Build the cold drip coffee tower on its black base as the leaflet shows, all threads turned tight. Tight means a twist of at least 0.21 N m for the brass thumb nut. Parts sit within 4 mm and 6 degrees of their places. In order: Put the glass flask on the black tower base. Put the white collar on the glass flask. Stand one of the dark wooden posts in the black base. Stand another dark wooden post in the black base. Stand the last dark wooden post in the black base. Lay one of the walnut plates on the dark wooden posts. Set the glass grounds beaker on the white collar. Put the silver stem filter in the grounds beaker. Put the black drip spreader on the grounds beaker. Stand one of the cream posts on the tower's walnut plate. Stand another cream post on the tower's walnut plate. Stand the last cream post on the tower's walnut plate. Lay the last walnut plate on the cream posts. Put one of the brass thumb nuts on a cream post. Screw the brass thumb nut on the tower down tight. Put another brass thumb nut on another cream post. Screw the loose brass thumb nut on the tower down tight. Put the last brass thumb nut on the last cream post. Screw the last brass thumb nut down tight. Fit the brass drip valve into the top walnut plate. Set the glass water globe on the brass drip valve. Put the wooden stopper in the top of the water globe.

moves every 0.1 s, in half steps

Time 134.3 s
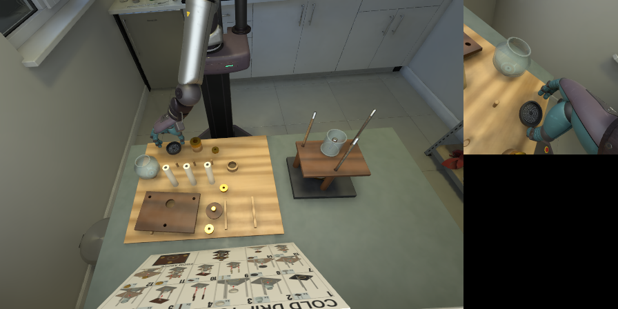C554 R436651377500600500400500497070t515504624i524590626m506590625r490540566l479539559e489523417

R500544500
R500538500
R500528503
R500516503500500500500
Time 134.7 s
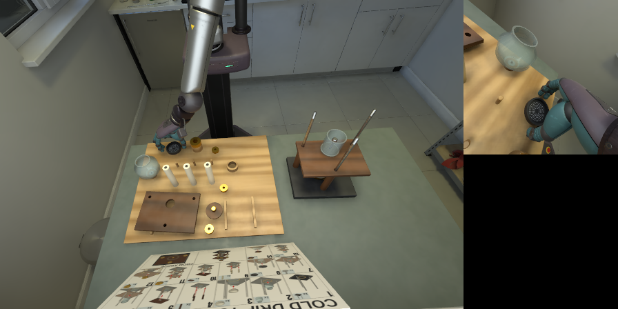C554 R436657377500600500400500497070t515504624i524590626m506590625r490540566l479539559e492528413

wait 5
R499500501
hold
hold
Rt500505500i500496500m500495500
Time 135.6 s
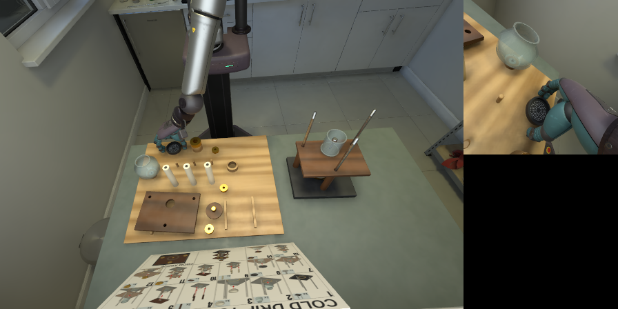C554 R436658377500600500400500497070t515504624i524590626m506590625r490540566l479539559e492529412

hold
R500500503t500505500i500496500m500495500
Rt500505500i500496500m500495500
Rt500505500i500496500m500495500
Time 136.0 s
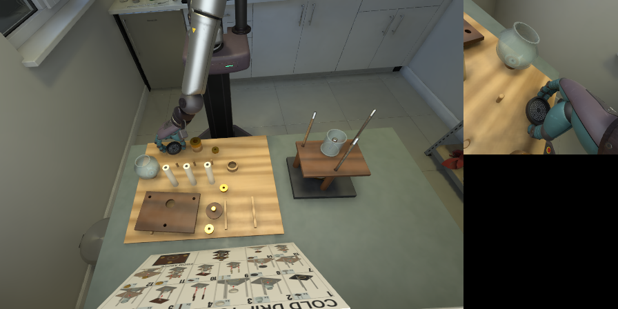C554 R436658377500600500400500497059t515510624i523585626m506583625r490540566l479539559e492529412

R499500501t500504500i500496500m500495500
Rt500504500i500495500m500495500
Rt500499500m500501500
Rt500503500i500499500m500499500
Rt501510499i500497499m500496499r500500498l500501499
Rt501518498i499494499m500492498r500500497l500500497
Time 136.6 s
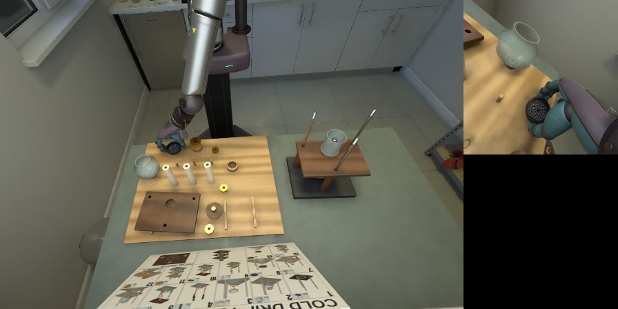C554 R436658377500600500400500497052t515513624i524581625m506580625r490540565l479539558e492529412

Rt501518498i499492499m500491498r500500497l501500497
R499490501t501518497i499490499m500490498r500500497l501501497
R499474501r500500497l501501498
R497454503r500500497l500500498
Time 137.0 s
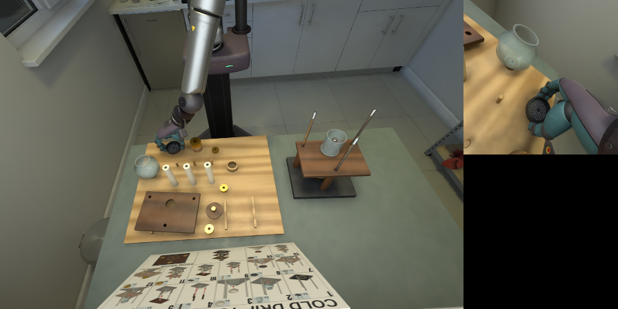C554 R436656377500600500400500497051t515514624i524580625m506580625r490540561l479540555e492528412

R499436504r500500497l500500498
R499434504
R500444503r500501497l500501498
R499462501
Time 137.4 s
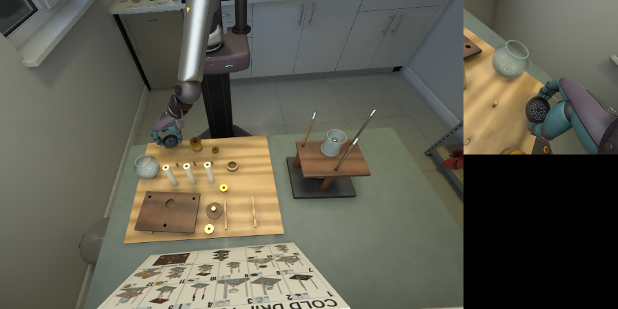C554 R436647378500600500400500497051t515514624i524580625m506580625r490541558l479540552e489521419

R500478500
R499490501r499501499l500501499
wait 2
Rr500502499
R499496501
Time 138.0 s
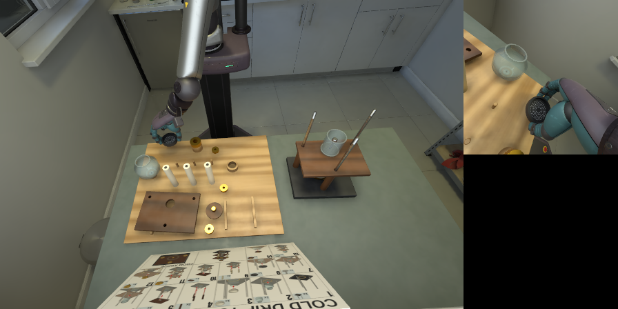C554 R436645377500600500400500497051t515514624i524580625m506580625r490542556l478542551e489519421

R501474501e487482518
R508452500500498500500e481466538
R531432494500492500500
R557424489500486500500
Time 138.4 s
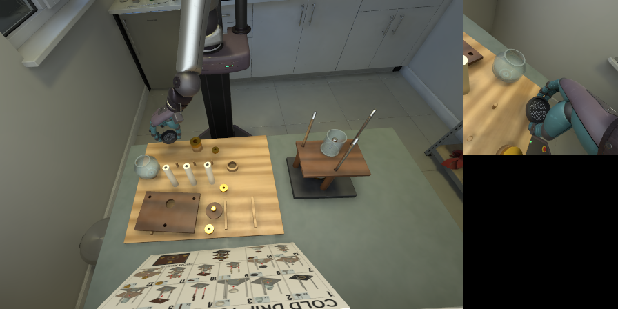C554 R437640377500600500400500496051t515514624i524580625m506580625r490543556l478542551e487515426

R588426481500480500500
R610430475500474500500
R625432472500472500500
R630434472500470500500
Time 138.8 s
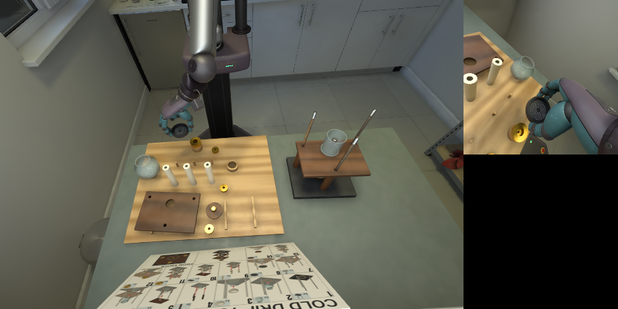C554 R453628373500600500401500484051t515514624i524580625m506580625r490543556l478542551e488508436

R632434471500470500500
R632436471500470500500
R632436471501470499500
R630436472501470499500
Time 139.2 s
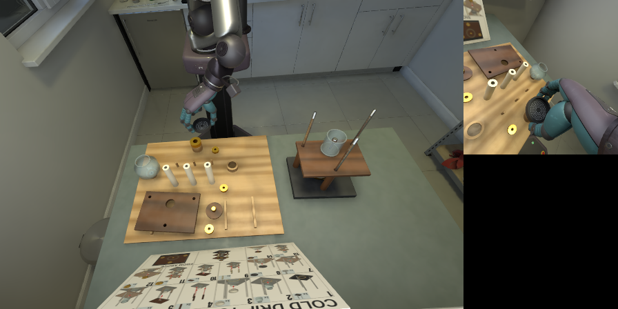C554 R474618368499600500405499468051t515514624i524580625m506580625r490543556l478542551e491506444

R632434471500470497500
R632434471499470499500
R630434472499470499500
R630436472500470500500
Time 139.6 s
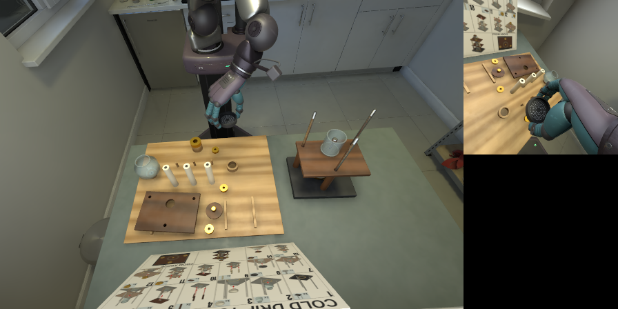C554 R495608363500600500412500453051t515514624i524580625m506580625r490543556l478542551e493505447

R630434472500470500500
R630434472500470500500
R630434472499470499500
R629434471499470499500
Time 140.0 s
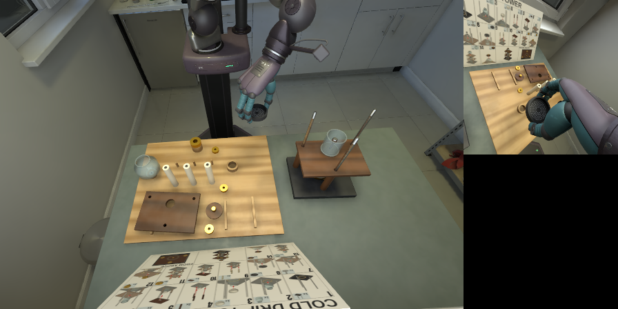C554 R516598358500600500421500439051t515514624i524580625m506580625r490543556l478542551e496506446

R629434471499470499500e527518476
R630434469500470500500
R630436472501470499500t500518497
R630438472501470499500
